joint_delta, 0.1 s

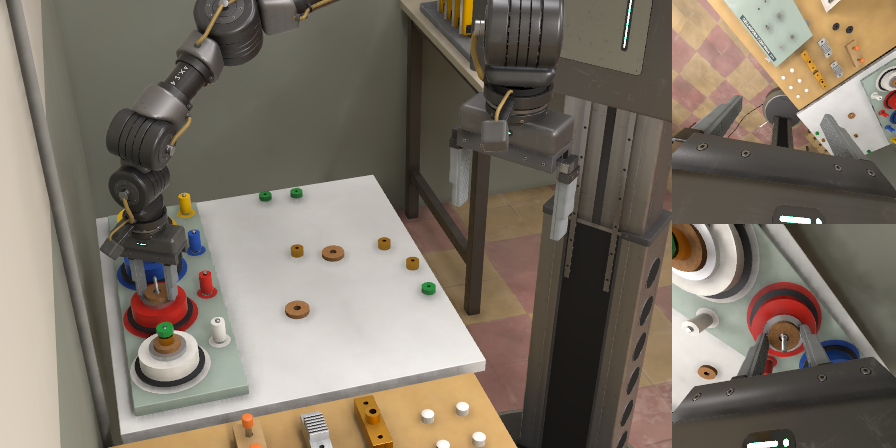R joints 76 38 -113 48 -59 12 -96, 580 -492 76, 0 0 -100, 35 -94 0, 45. L joints 126 6 -126 73 -71 43 152, 602 142 468, 0 0 -100, 0 -100 0, 110. Torso joints 934. Base. Camera 1431 542 1041, -66 -51 -54, -60 80 -3

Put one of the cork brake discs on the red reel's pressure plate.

R499500500499501500500507 L500500500499500500500500 B500500500
